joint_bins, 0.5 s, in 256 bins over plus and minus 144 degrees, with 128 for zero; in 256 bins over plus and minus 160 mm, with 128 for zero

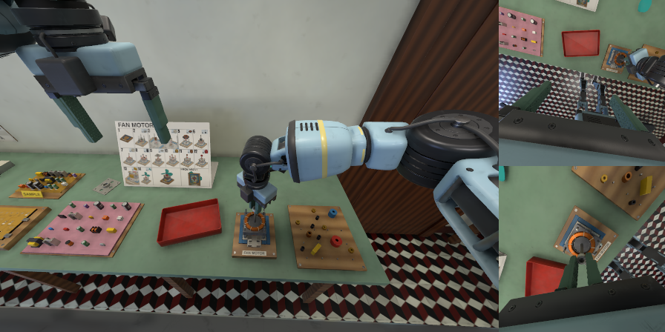R joints 113 12 -107 93 -84 74 -55, 446 -6 163, 0 0 -100, -71 -70 0, 16. L joints 130 44 -74 108 118 -114 72, 377 212 463, 0 0 -100, 0 -100 0, 110. Torso joints 480. Base. Head 2 42. Camera 144 3 609, 74 3 -67, 3 -100 0

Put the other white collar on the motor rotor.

125 127 125 127 126 125 128 26 128 128 128 128 128 128 128 255 128 128 128 128 128 128
